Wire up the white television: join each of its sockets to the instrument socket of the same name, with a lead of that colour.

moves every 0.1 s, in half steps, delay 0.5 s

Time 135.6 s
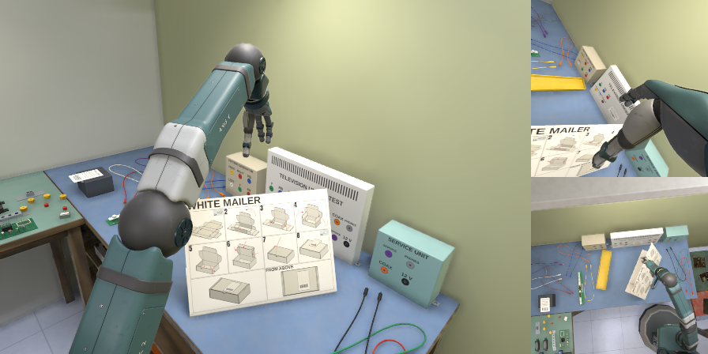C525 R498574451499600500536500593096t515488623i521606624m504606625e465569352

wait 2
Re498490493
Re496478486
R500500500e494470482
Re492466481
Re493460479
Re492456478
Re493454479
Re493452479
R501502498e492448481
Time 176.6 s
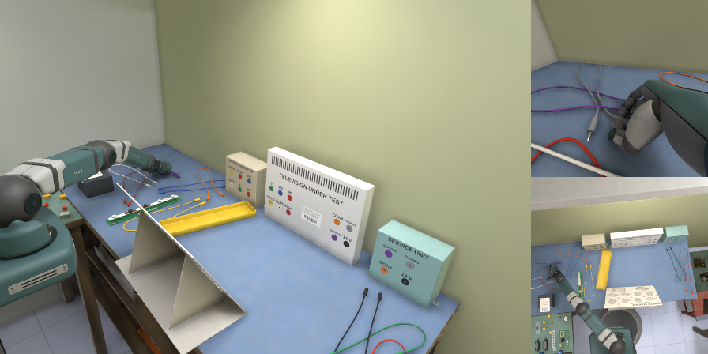C525 R381681623455574550574500567000t518536605i519557607m506544566e375606497

R492498491
R487488484500498500500
R483478476498498499500
R482474465498496499500t501504498i501494497
R479482453497496498500t501502499i501496498
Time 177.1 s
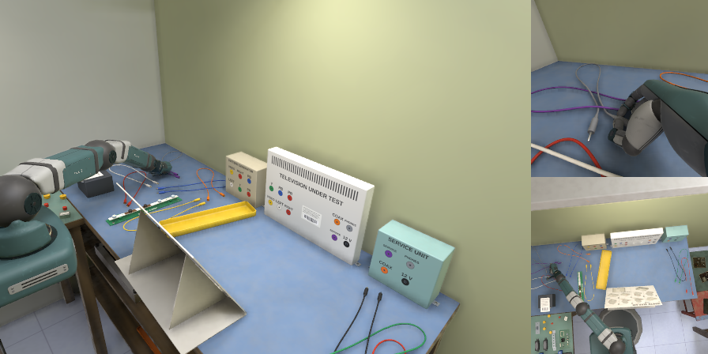C525 R380681623455574550574500567000t517536605i519557608m507545563e375605497

R475490445495494496500m500499501
R470494435494492495500t501503499i501495497
R466496430492490494500i501494497
R464498426492488491500t501505498
R464500423492486491500i501493496
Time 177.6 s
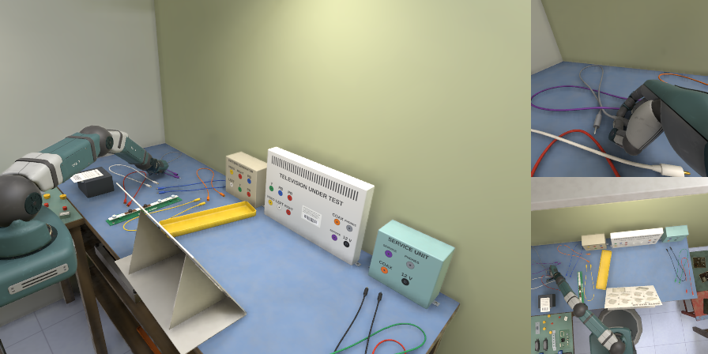C525 R377677617455575549573499569000t517536606i518557608m507545563e374588497

R462500422492486491500t501506497m500501499
R461498423490486490500i502492495
R461500423489484489500t501507497
R464500423490482487500
R461500423490478484500
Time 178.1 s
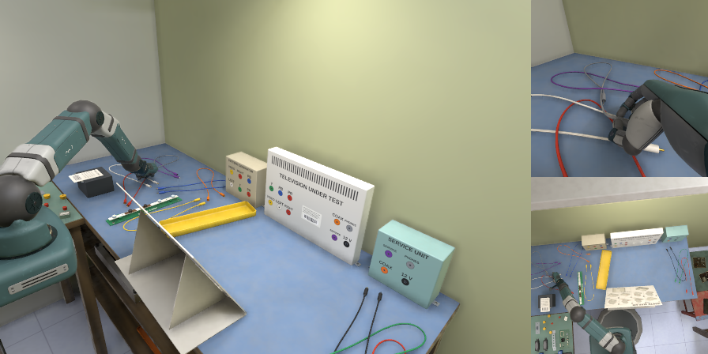C525 R369676598456580540567499575000t517536606i519556609m507544563e371570493

R461500423490476484500
R460500425490476484500
R459500427490474484500
R458500431491472483500
R456498437492470484500
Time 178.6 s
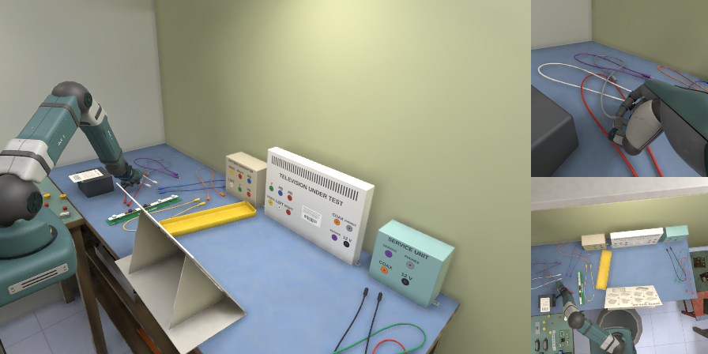C525 R360676576460588527554499584000t518536606i519556608m507545563e366557487

R453498443494470482500t501506498i501493496
R452500444495470483500t501504498i500495497
R457500451496472486500t501502499i500496498m500500501
R463500460497476488500m500499502
R477500477498486493500t500503499
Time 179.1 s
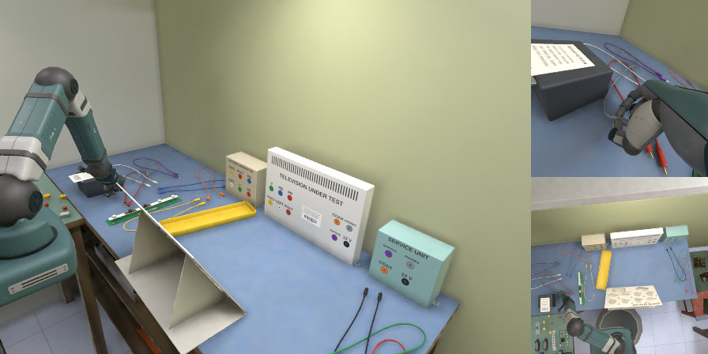C525 R349676555471595511532499595000t518536606i519556608m507545563e361548481

R491500493
hold
hold
hold
hold
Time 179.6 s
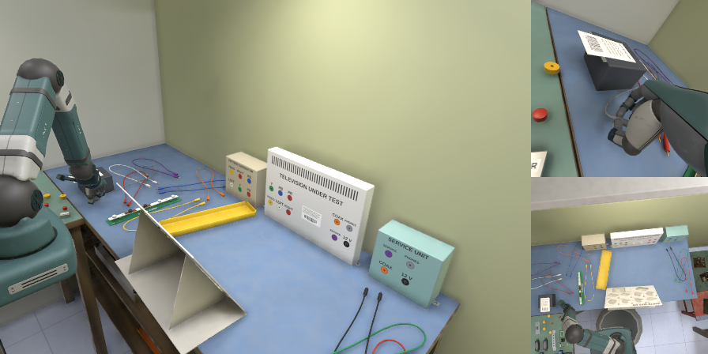C525 R340676542483598502507499600000t518536606i519556609m507545564e356544477

R522474492500500497500
R546448483499502494500
R563432476499504492500
R570426476499504492500m500500501
R573424476497504490500t501504498i501495497m499500500
R577428474497504490500t501505498i501494497m500500499
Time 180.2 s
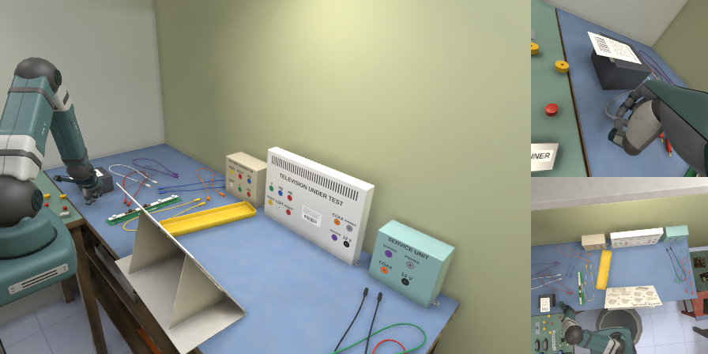C525 R339676541483599501507500600000t517536606i519556609m507544564e356542476

R584432474499506489500i501494496
R589438478499506489500t501506498i501493496
R593442479499506489500t501507497m500501499
R594444478499506489500
R594444478497506488500i501492495
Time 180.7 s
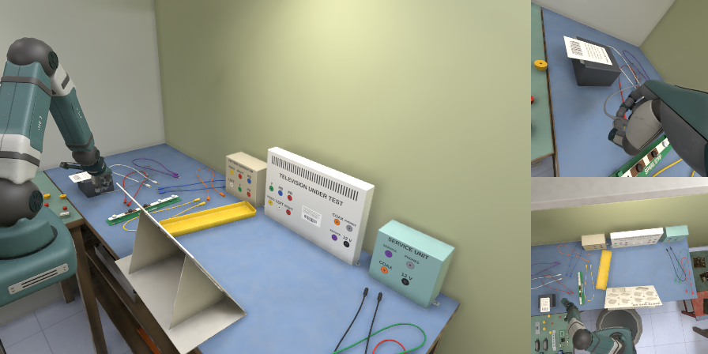C525 R357656535490600501510500599000t517536606i519556609m506544565e365527459

R596444479496508489500
R596448479496508489500
R598454476497508488500
R602470474497508488500
R608482470499510489500
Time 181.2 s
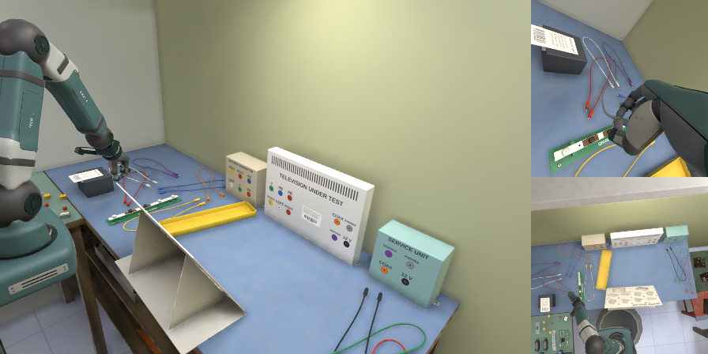C525 R381640529500600501516499599000t518536606i519556609m507545563e371519442

R609492469499512489500
R610498467496512489500
R610500467496512489500
R610502467496510489500
R607504467496510489500
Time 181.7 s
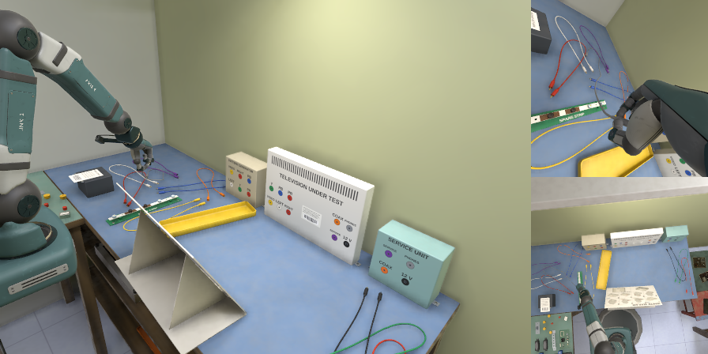C525 R407628522511599498523500597000t518536606i518556609m507545563e375517433

R604510468497510490500
R596522472497510490500
R588534475498508493500
R581540478498508493500
R580542479498508493500
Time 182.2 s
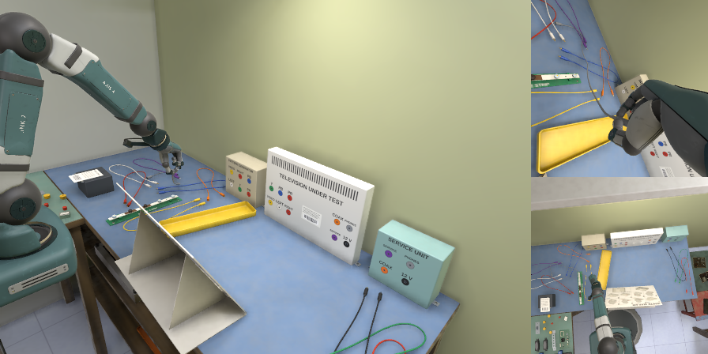C525 R435628514519598493533500594000t518536606i518556608m507545563e382518435

R580542479498508493500
R580542479498506493500
R577542480498506493500
R576542478498506493500
R569538481497506495500
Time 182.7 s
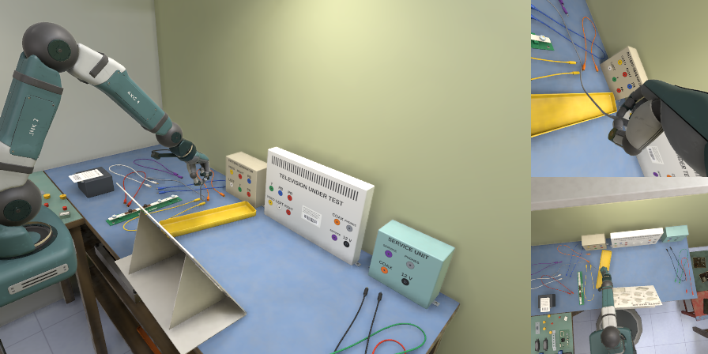C525 R459635508525596489541500591000t518536606i518556608m507545563e394524441

R558530485498504496500
R533518490
Rt500506498i501493496
Rt500503499i501496498
R501498498
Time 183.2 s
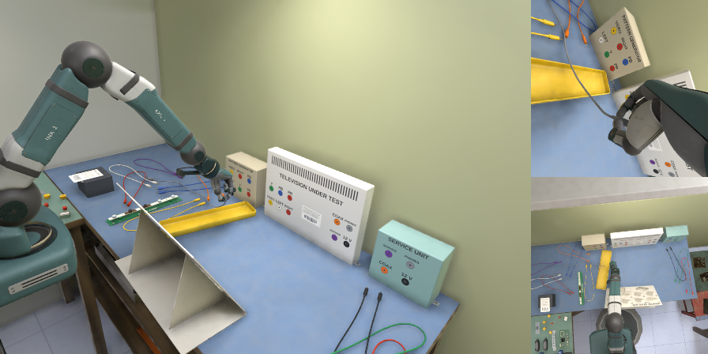C525 R480647502529594485547500588000t518536606i518556608m507545563e408533446

Rm500499501
hold
Rm500499502
R501502498500500500500
R513516487498502499500
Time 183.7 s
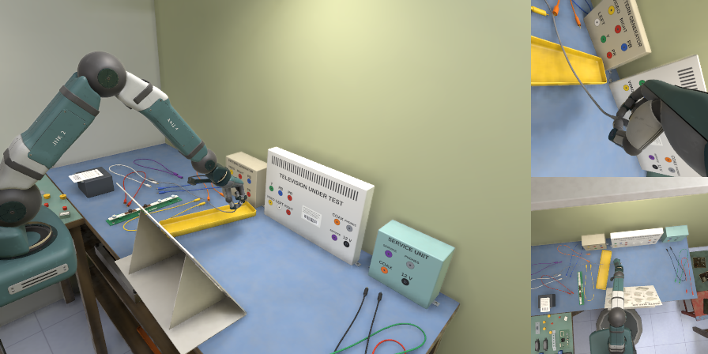C525 R486650501530594483548500588000t517536606i518556609m507545563e411535446

R526532477500504497500
R536544470498504496500
R540550463497504495500
R537548460497504495500
R531544461498504496500
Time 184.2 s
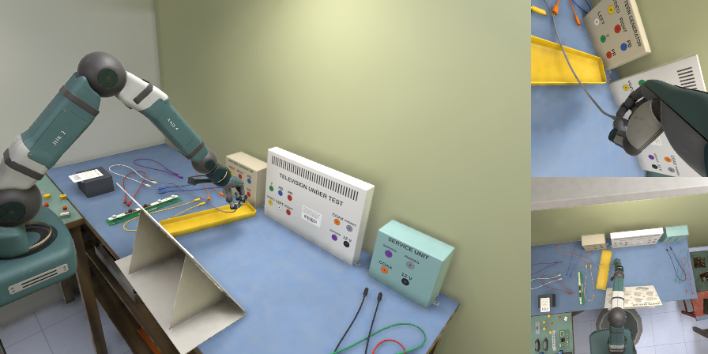C525 R487650500530594483548500588000t517536606i519556609m507544565e412536446

R521542463498504496500
R513538464498504496500
R507536462498502496500t501503499
R507534462498504496500
R508532468
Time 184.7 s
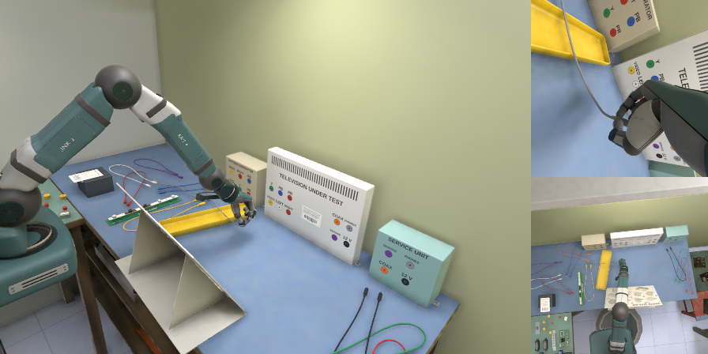C525 R496663491533592480552500586000t517536606i519556609m507544565e421544446

R510530472498504499500
R511526473498504499500
R514522476498504499500
R513520480500504500500
R511516483500504500500
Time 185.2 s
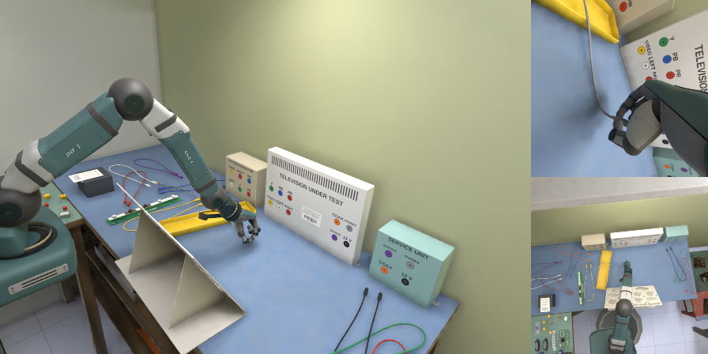C525 R499673481535591477555500584000t517536606i519556609m507544565e427549445

R506510489
hold
hold
hold
hold
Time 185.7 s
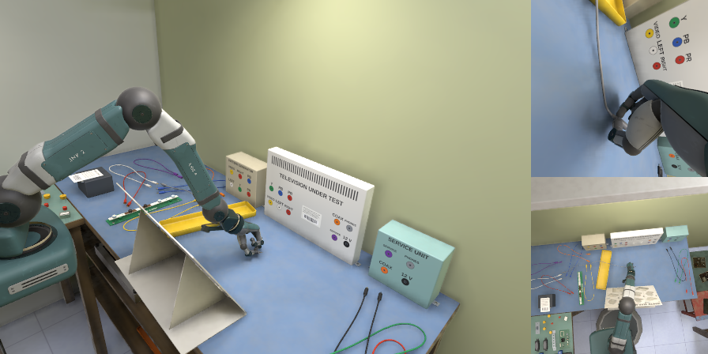C525 R502679475535591476558500582000t517536606i519556608m507544565e431554443

Rt500502499i500498499
Rt499500500i500499500
Rt500498500i500502500
Rt500495501i500505500
Rt500491500i499511499m500500502
Rm500499505
